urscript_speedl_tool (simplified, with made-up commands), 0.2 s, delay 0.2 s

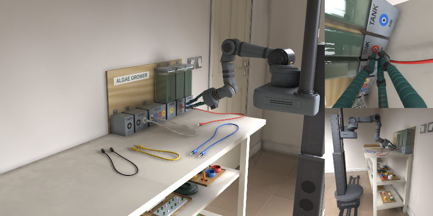R 162 490 2045, -73 44 52, 68 45 57, 16. Base. Camera 1414, 0 24 97, 100 1 0

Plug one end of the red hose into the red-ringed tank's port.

speedl(in_tool([0.025, -0.020, 0.059, 0.00, 0.00, 0.00]), a=5)
rq_move(255)
set_base([0.000, 0.000, 0.00])
